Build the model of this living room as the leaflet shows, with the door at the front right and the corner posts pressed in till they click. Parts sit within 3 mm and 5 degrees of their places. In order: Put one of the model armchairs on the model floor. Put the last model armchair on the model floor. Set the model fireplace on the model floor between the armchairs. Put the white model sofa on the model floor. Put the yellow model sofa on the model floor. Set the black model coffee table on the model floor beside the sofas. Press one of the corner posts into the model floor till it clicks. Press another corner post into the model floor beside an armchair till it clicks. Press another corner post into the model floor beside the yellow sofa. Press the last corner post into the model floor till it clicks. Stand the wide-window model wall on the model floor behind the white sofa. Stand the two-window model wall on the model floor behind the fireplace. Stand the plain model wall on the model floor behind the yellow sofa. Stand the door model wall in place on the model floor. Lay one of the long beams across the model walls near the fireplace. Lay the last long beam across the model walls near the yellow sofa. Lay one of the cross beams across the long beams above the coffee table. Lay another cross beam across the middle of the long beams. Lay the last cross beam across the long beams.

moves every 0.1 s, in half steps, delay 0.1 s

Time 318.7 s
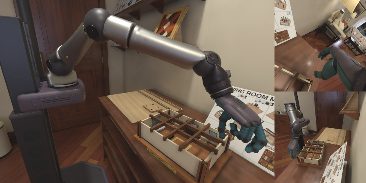C518 R572559329500600498563499422050t515514624i524579626m506580626r490540566l478539559e469482369

R501486476
hold
R499496494
hold
hold
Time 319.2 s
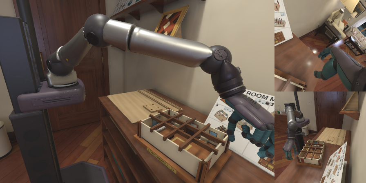C518 R573555322500600499563499422050t515514624i524579626m506580626r490540566l479539559e470485367

hold
hold
hold
hold
hold
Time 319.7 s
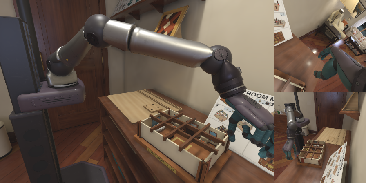C518 R573555322500600499563499422050t515514624i524579626m506580626r490540566l479539559e470485367

hold
hold
hold
hold
hold
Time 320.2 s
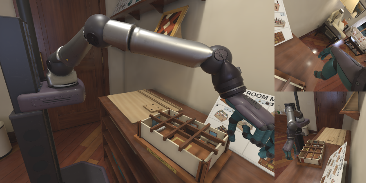C518 R573555322500600499563499422050t515514624i524579626m506580626r490540566l479539559e470485367

done
